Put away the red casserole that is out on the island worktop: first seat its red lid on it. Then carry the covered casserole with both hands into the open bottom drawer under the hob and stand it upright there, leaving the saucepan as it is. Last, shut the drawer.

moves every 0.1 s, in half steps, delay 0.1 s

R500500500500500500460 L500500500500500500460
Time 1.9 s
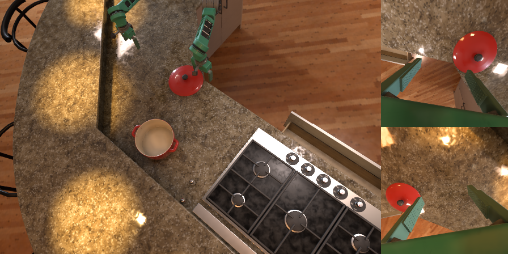C568 R360820517500600500424500565104e387780604 L470830456500600500424500565104e487787547

R481500499498496507460 L513500493497504495460
R454500498496488518460 L530498480490512484460
R418496497494478531500 L550494464480522472500
R384488493492470541460 L567486449473530462500
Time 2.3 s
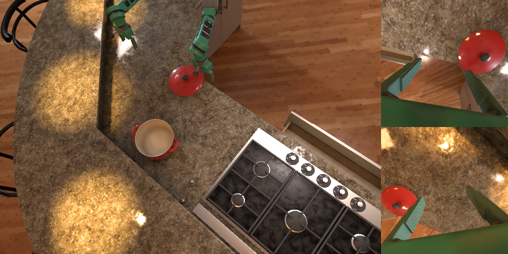C568 R353820516492600498421495561092e387780605 L474830453507600495429509570104e487788547

R362476493493466552460 L577474440471536454500
R351464492497462559460 L580458433469542446500
R357450492499462560460 L575444431470544442500
R359440492502462564466 L565430431473544439465
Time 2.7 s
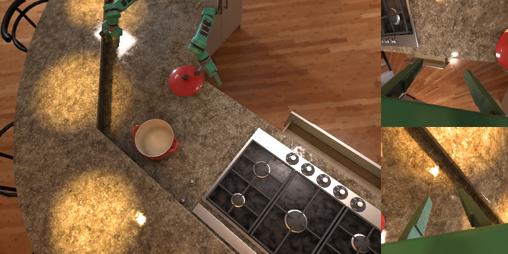C568 R324815515458590488415465539057e385783607 L491823440535588469460545580093e487790549

R371428491504462563500 L552420437475542438500
R382422492509464564500 L540412440477540438500e500508516
R391412494513464565500 L526404443479540435500e501506520
R403408493515466564500 L511398447481540435500e502504522
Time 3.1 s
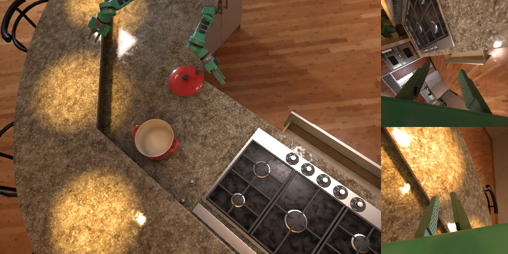C568 R298799513427564476432428515027e382786610 L501806427555560442509565576063e487792552

R417404491517470564500 L495398456483538434500e501508520
R430402492519470565500e491508515 L481394460482538432500
R442400491523472564500e492504517 L466398466484536432500
R452400490523474564500 L454398473486536431500
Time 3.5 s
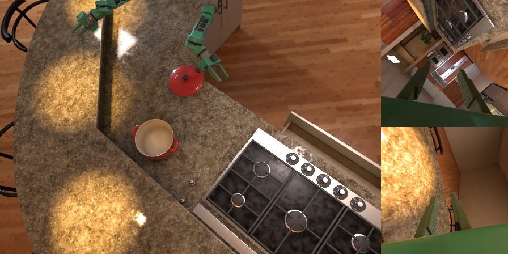C568 R281779511412531464470405491027e380789613 L499784417556524421559556558062e487793556

R465406486526474566500 L441408478485534429500
R478410487528476565500 L430412487485532429500
R490416486529478563500 L418422495487532429500
R498420484529480563500 L409428499487530429500
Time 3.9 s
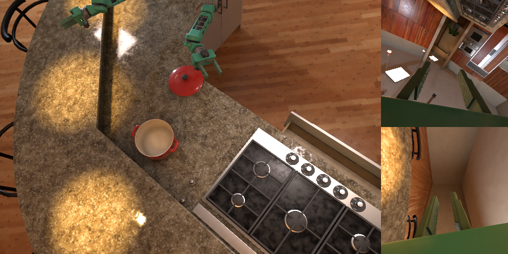C568 R274760508413498451519406471027e378789616 L486765413539491408591521536062e487795559

R508428483529480565500 L402440505487528429500
R516438481531480564500 L393454512489528428500
R524448481531482564500 L387466519489528426500
R530458482531482562500 L389478525487528429500
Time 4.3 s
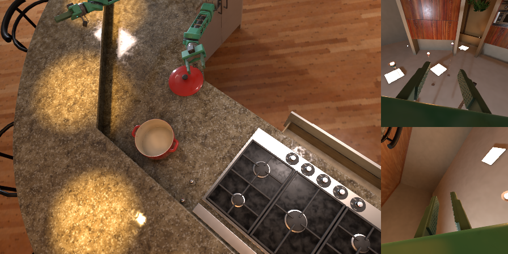C568 R276745505428474436562434458027e375790618 L465753415509471405595473517062e487796562

R536470480531482562500 L388490530487528429500
R540478481531484564500 L386504536487528427500
R543492482533484562500 L388520540487526429500
R546502486533484562500 L392532545489526428500
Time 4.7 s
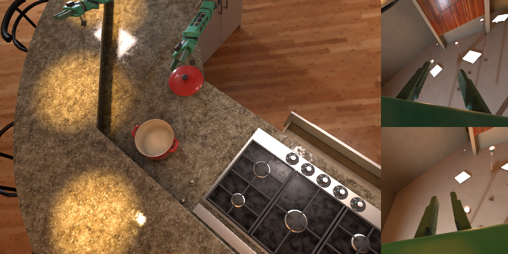C568 R284739500451462421587480456027e373786621 L441752422473467409570429505062e488795566

R546518488533482562500 L397546550489526426500
R547528490533482562500 L407556554489528426500
R546538494533480562500 L413570556489530426500
R545548498532480560500 L425580559489530428500
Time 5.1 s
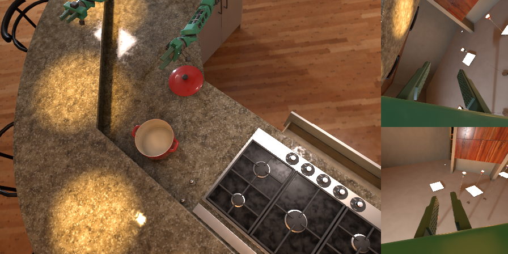C568 R294743498478467408590530468027e371785623 L420762432443483420525403503062e489791570

R540558504532478560500e491498504 L438590562489530428500e503512512
R537566509532478560500 L448596563489530428500e503514512
R533576516534476557500 L463604564489530428500
R531582525533474555500 L476606564492530430500
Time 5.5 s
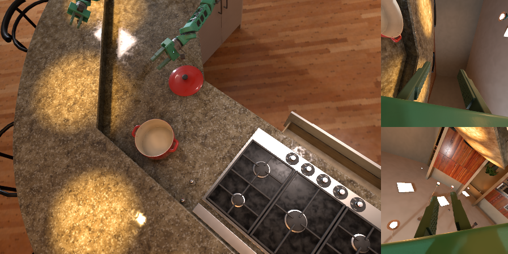C568 R303756499504486401570571493027e368785625 L408782445426512434474404512062e490792573

R526590535533472555500 L492610564492532430500
R519594542533470553500 L506608562492534430500
R513596550532468551500 L523606562494534429500
R510600560532466550500 L535604561496534431500
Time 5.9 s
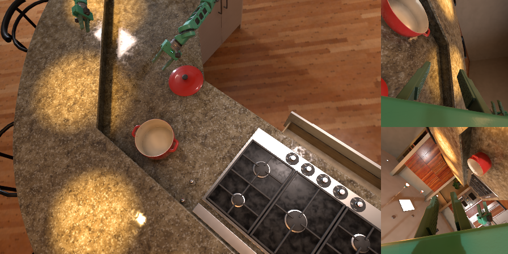C568 R308776507524516404534591524027e365785626 L407805459428547450435430529062e491792576

R502600570534464549500 L549602561498534430500
R496602580535462547500 L563594560500536430500
R491594585534462543500 L573582555501534434500
R488584586531462537500 L577570550503532439500
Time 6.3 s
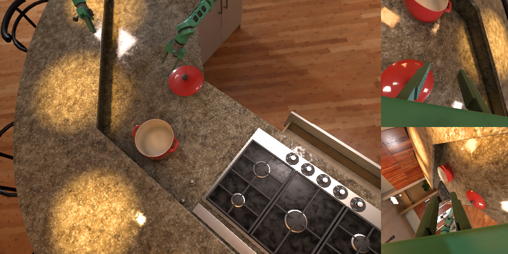C568 R308797523536548420492587549027e361783628 L419825472449578464419470549062e492791578

R485566576527466530500 L570550539503526450500
R486550564520474522500 L557534528504520460500
R491534544514482515500 L540522518503514470500
R495520528510488508500 L526512512502508483500
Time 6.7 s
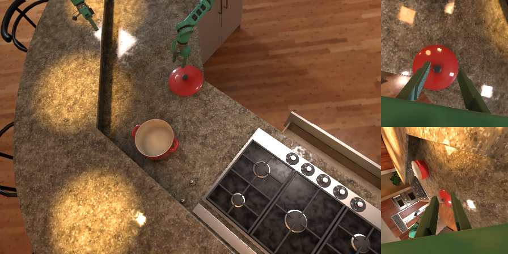C568 R305810538540568438464574557027e358781629 L432835480473592473423496564062e493790580

R497506511 L512504505502504493500
L502502501501500498500
hold
R502500499501500502500
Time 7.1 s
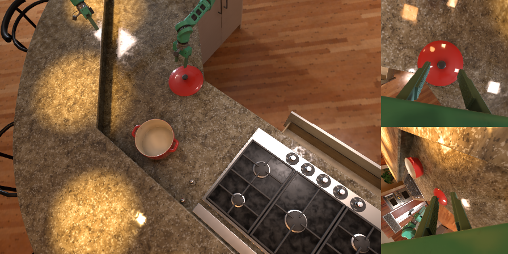C568 R305812540540570442460571558027e358781629 L435836481477594474424500565062e493790580

hold
hold
R498504501 L500504500
R498516501e498514499 L500514500e500516500
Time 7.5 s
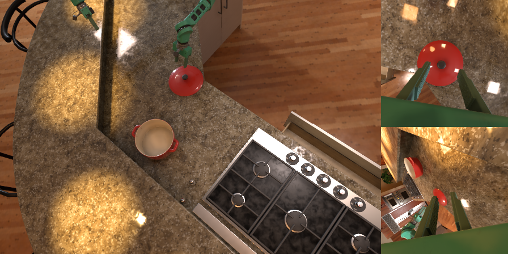C568 R305812540540571442460571558027e358781629 L435837481477594474424500565062e493790580

R500530500e498532501 L500530500e499532498
R502546499e500544500 L500544500e500542500
R500552500e500546500 L500554500e500544500
R500550500e500544500 L500550500e500546500
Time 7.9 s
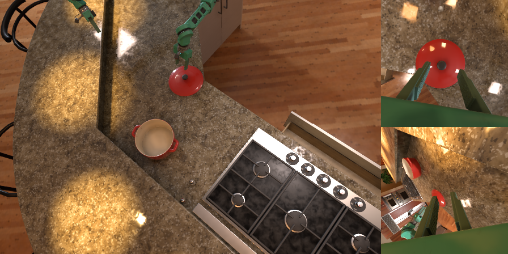C568 R305820540540571442460571558027e358786629 L435844481477594474424500565062e493795580

R500544500e500544500 L500544500e500544500
R499542498e500544500 L499542498e500542500
R500542500e500542500 L500542500e500542500
R500540500e500540500 L500540500e500542500
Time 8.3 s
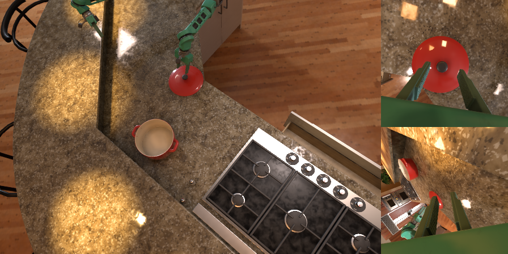C568 R305830540540571442460571558027e358796629 L435854481477594474424500565062e493805580

R500540500e500540500 L500538500e500540500
R500540500e500540500 L500540500e500540500
R500534500e498538501 L500534500e500538500
R500522500e498530499 L500522500e499532498
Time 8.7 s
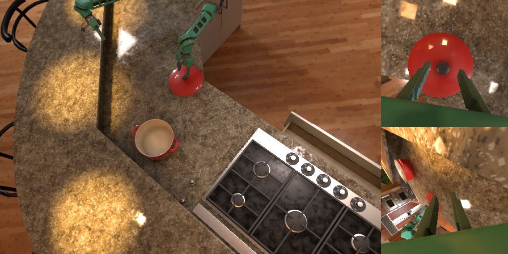C568 R305838540540571442460571558027e358805629 L435863481477594474424500565062e493814580

hold
hold
hold
hold
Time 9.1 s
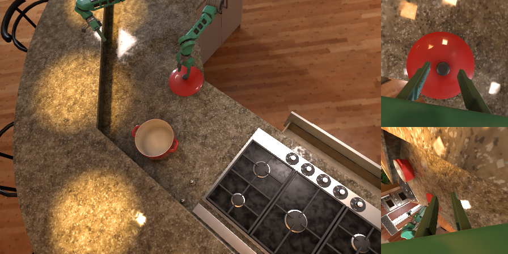C568 R305840540540571442460571558027e358809629 L435864481477594474424500565062e493818580

hold
R500500500 L500520500e500512500
L498540501
L499552502
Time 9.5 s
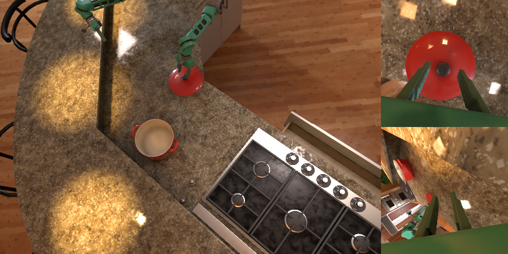C568 R305840540540571442460571558027e358809629 L435867481477594474424500565062e493818580

L500548500499502498460
L500544500500502500460
L500534500500500500460
L501520502
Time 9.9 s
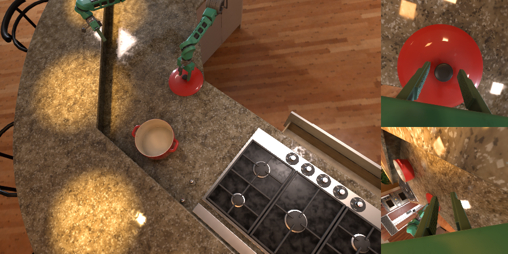C568 R305840540540571442460571558027e358809629 L434877481477594475425500566062e493821580

hold
L500500500498500501460
L500500500500500500460
L500500500500500500460
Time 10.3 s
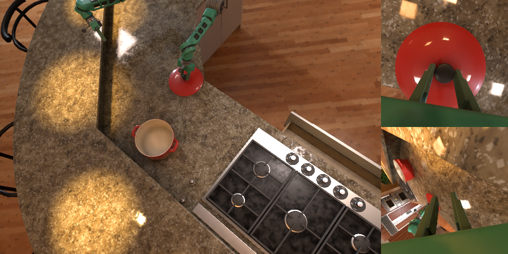C568 R305840540540571442460571558027e358809629 L435878481478594474425500566041e493822581

hold
hold
hold
L500474500
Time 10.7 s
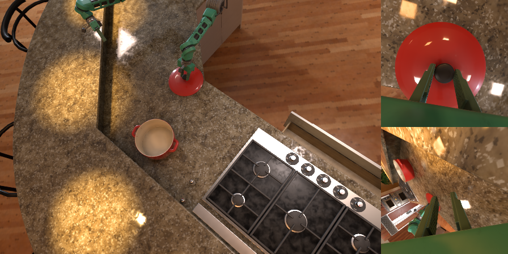C568 R305840540540571442460571558027e358809629 L434878481478594474425500566040e493822581

L500444500
L497404495
L497374490
L498368492
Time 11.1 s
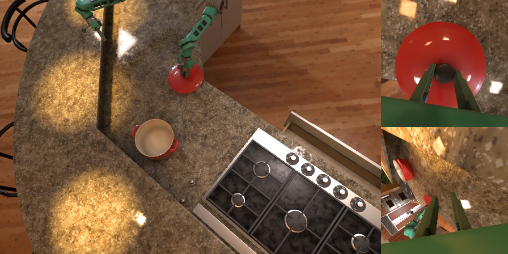C568 R305840540540571442460571558027e358809629 L435867482478594475425500566040e493820580

L498380494499500502500
L498404494
L498424492
L498454494
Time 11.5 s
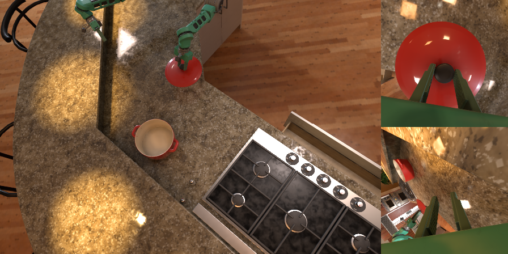C568 R305840540540571442460571558027e358809629 L435847481478594476425499566040e491815577

hold
hold
hold
hold
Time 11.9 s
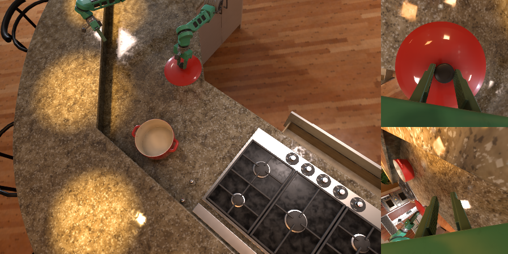C568 R305840540540571442460570558027e358809629 L435844481478594475425500566040e490815576

hold
L499490498
L499488496
hold
hold
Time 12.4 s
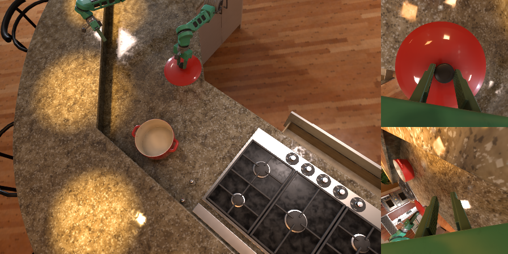C568 R305840540540571442460571558027e358809629 L435843481478594475425500566040e490815576

hold
hold
B504503502
B510510506
B517517510
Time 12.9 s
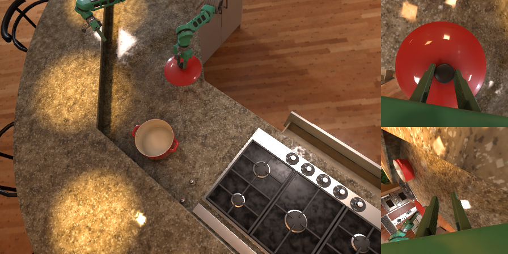C568 R305840540540571442460570558027e358809628 L435843481478594475424499566040e490815575

B524524514
B530529518
B535534521
B539539523
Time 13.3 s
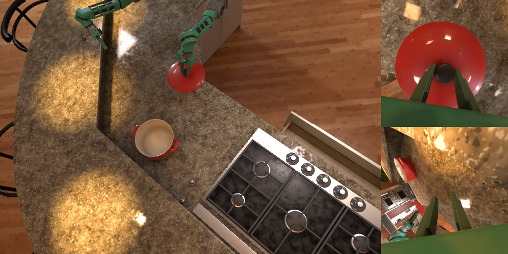C568 R309840520542571443457571557027e359809610 L441843466479594474422500562040e493815563

B543543525
B546546527
B548548529
B548548529
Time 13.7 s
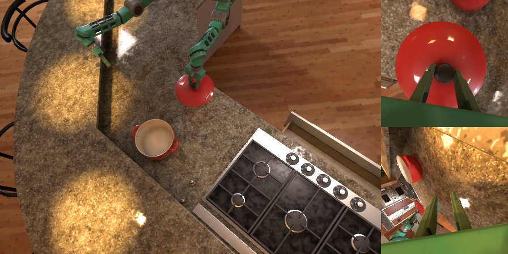C568 R320840484546571447453570553027e362809577 L456843440481594472417500556040e500815540

B547548529
B546546527
B544544526
B540540524
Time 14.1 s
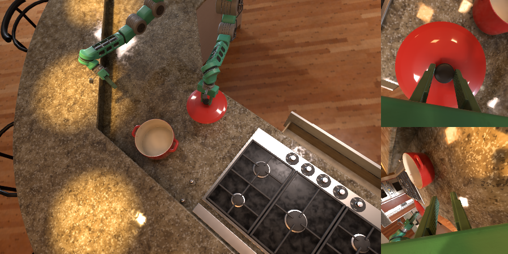C568 R335840443551571451449571549027e369809540 L474843411483594471413500549040e509815516

B535535521
B530529518
B524524515
B518517511
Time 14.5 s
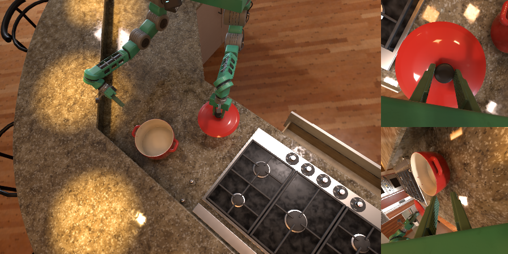C568 R349840413554571455445571545027e376809513 L490843391485594470410500543040e518815497

B511511506
hold
hold
hold
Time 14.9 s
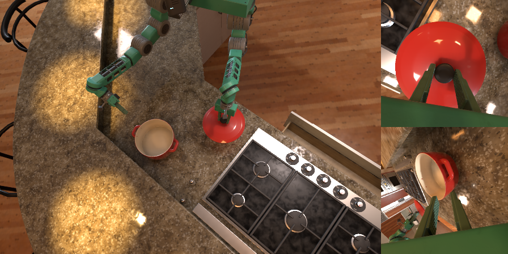C568 R354840403555571456444571544027e379809504 L496843384486594469409500541040e521815491

hold
hold
hold
hold
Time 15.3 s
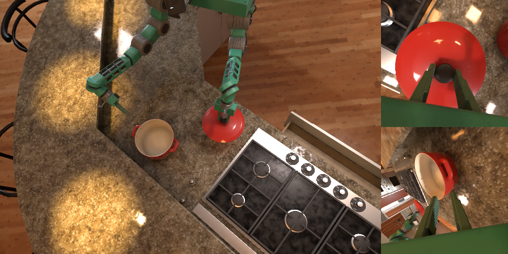C568 R354840404555571456445571544027e379809504 L495843385486594469409500541040e521815492

R501502498e500498500 L472494495500502500500e494510487
R501506496 L442494491500506500500
R500508494 L412492486498508501500
R500508494 L399492485498508501500
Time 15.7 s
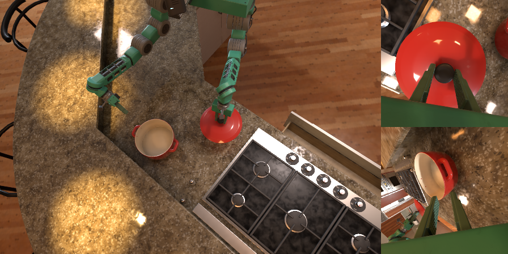C568 R354841404555571456445571544027e379809504 L490844384486594470410500543040e520817489

R502512493 L390494484499510502500
R502510493 L388494484501510502500
R500510494 L388492484501510502500
R500510494 L388494484498510501500
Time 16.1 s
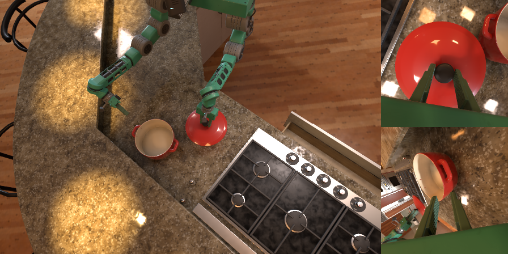C568 R355843403555571456445570544027e379810503 L467844381484594471412500548040e514815481

R503510495 L390494484498510501500
R502510493 L388492484499510502500
R500510494 L390492484499510502500
R500510494 L388492484498510501500
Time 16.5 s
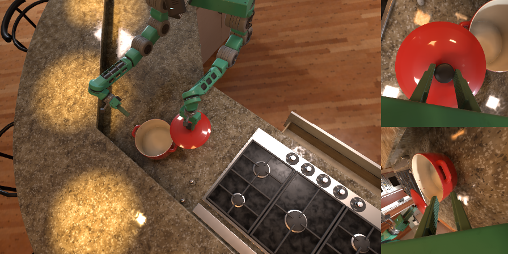C568 R355846402555571456445571544027e379810503 L444844377482594472416500555040e505812471

R500510494 L390492484500508500500
R502512493 L390490482501508502500
R502510493 L390492482499510502500
R503510495 L390492484499510502500
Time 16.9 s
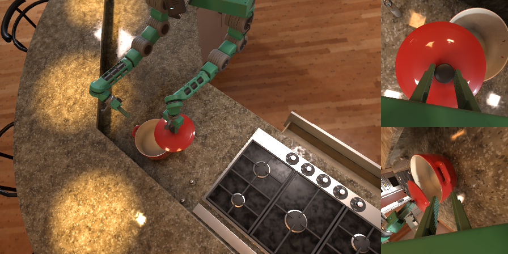C568 R355848401555571456445570544027e379811502 L420845374480594473420500560040e492805462

R500510494 L393496485499508502500
R500508494 L398498483498506501500
R501504496 L422502487
L448500491501502502500
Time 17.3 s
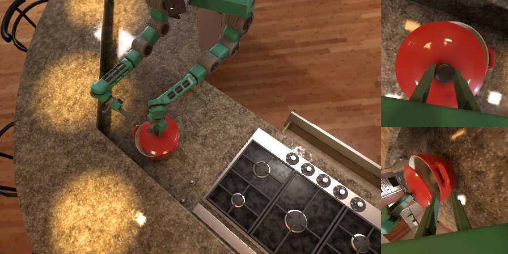C568 R356850400555571456445571544027e379811502 L397846371478594474424500565040e478796454

L476498494501502502500
hold
hold
hold
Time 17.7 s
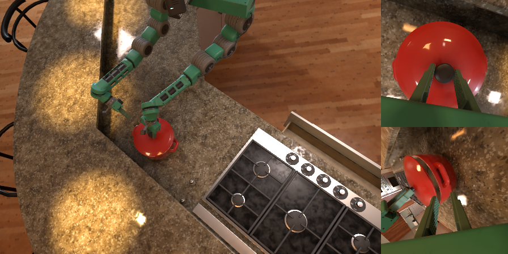C568 R356850400555571456445571544027e379811502 L390847370478594474425500566040e473792451

hold
hold
hold
R498498499 L498492499
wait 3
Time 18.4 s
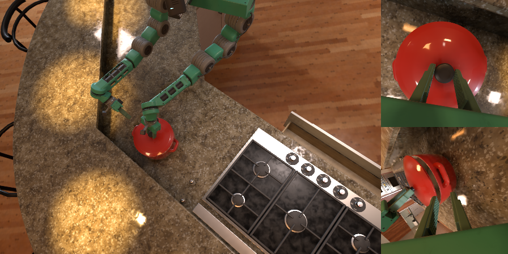C568 R356850400555571456445571544027e379811502 L390847370477594474425500566040e473792451

L499506498
L500518500
L501522502
L498512501
hold
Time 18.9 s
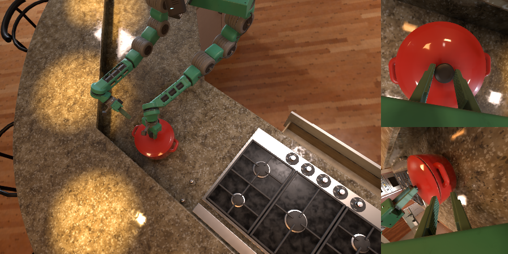C568 R356850400555571456445571544027e379811502 L390852370478594474425500566040e473793452

hold
L500498500
hold
L500492500500500500500
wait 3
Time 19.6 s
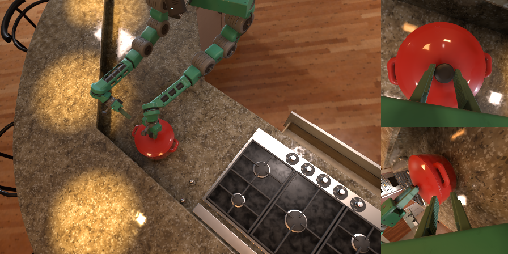C568 R356850400555571456445571544027e379811502 L390852370478594474424500566040e473794452

L499500498500500500520
hold
L499500498
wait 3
R500500500
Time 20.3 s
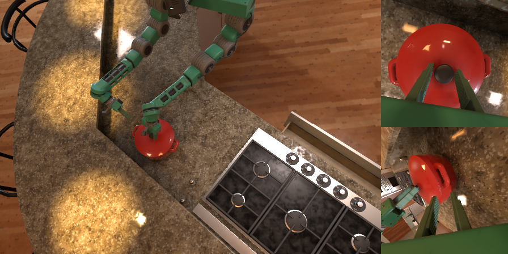C568 R356850400555571456445571544027e379811502 L390851370477594474424500566051e473793452

hold
L500500500
Re500498500 L500482500e500506500
L502460501501500502500e502504501
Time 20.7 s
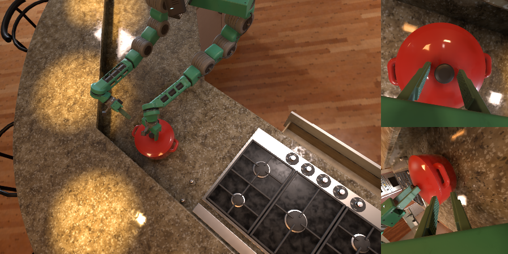C568 R356850400555571456445571544027e379811502 L390852370478594474424500566060e473793452

L519454495504496509500e518508497
L545464484510492516500e540516494
R501504498 L567486478516490523500
R501506496498500501500 L571502477517490526467
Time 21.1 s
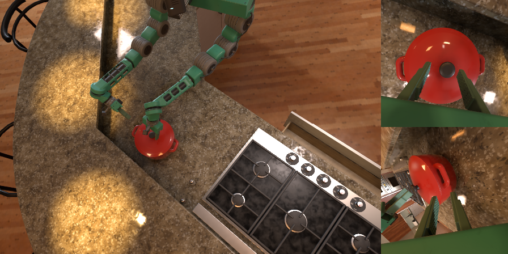C568 R355850400555571456445571544027e379811502 L394844369473593476423493563060e477796451

R501512489493500504500 L569516478520488528500
R502518483490500509500 L563518479520488528500
R502524477489500511500 L560522478518488528500
R503526472487500512500 L556522479518488528500
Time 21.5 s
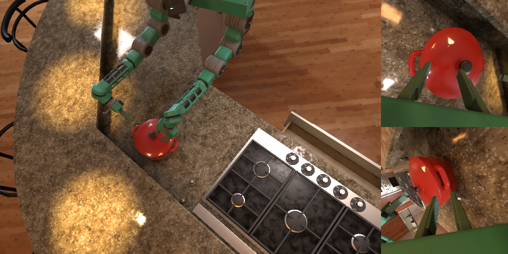C568 R356853397553571453442571541027e380812502 L409846364456589486422469554060e490803450

R501528473485500512500 L555524481518488528500
R501528473485500512500 L555526481518488528500
R502524477486500510500 L549538483518488528500
R502518483489500507500 L539548483517488526500
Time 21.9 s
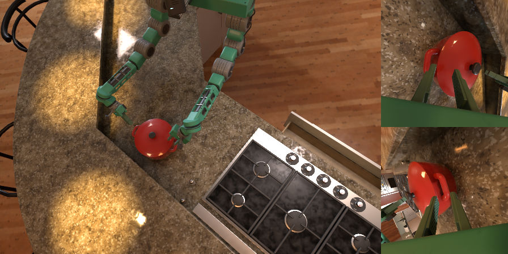C568 R356858392547570446436569534027e382816502 L421851360439579492426447542033e500809450

R499508490 L525550491513492519500
R499504496499502502500 L511538495508494514500
L503522497504496507500
R500500500 L502510499
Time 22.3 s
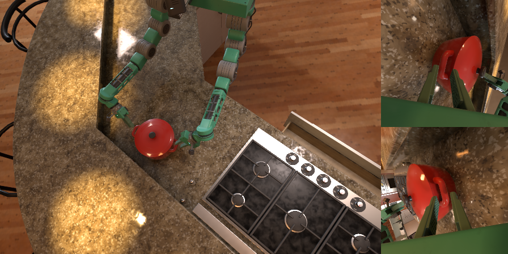C568 R356861389544569442434568530027e383818502 L427860357428569495433432531027e505813449

hold
L500500500500500500500
hold
hold
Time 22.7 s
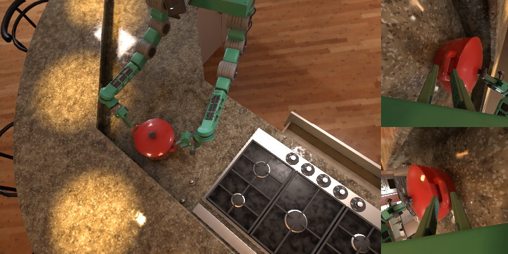C568 R356861389544569442434568531027e383818503 L427862357427569495433432530027e505814449

hold
R501502502 L501502502
L501502504
hold
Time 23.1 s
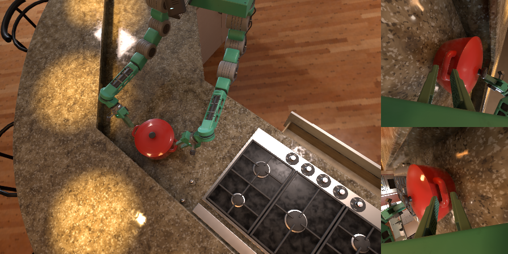C568 R356861389544569442434568531027e383818503 L427862358427569495433432530027e505814450

hold
hold
R508510490500496500500 L490508501
R514520482 L479516499500498500500
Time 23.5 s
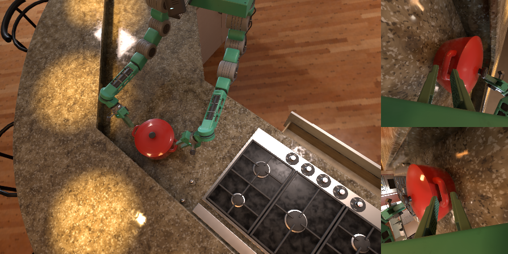C568 R356861389544569442434568531027e383818503 L427862358427569495433432530027e505814450

R515522479498498501500 L477520498
R514518484498498501473 L479518497500498500473
R513518486 L481518499
R510516485 L483516498
